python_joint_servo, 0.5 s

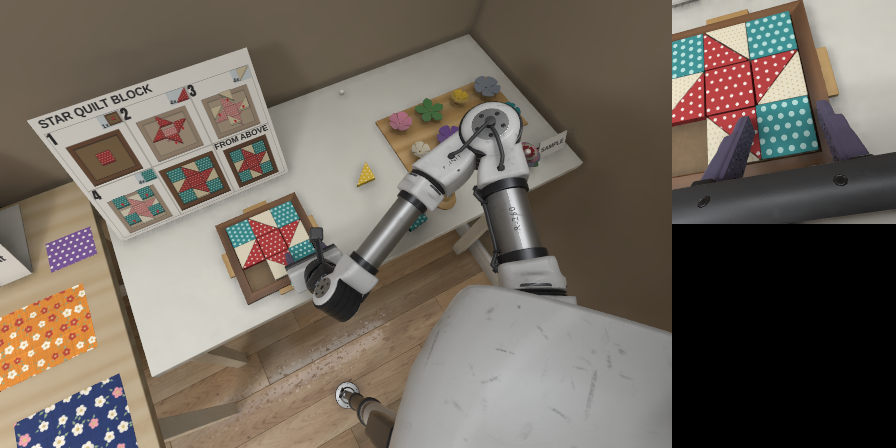R joints -18 98 -112 140 -141 90 119, 380 403 35, 48 48 -73, 71 -70 1, 61. Torso joints 613. Base. Camera 143 273 814, 38 10 -92, 32 -95 3
arm.servo_j([-0.306, 1.702, -1.955, 2.446, -2.465, 1.576, 2.086])
arm.gripper.move(0.061)
torso.move(0.613)
base.move(0.000, 0.000, 0.000)

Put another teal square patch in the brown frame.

arm.servo_j([-0.306, 1.703, -1.948, 2.445, -2.458, 1.578, 2.082])
arm.gripper.move(0.028)
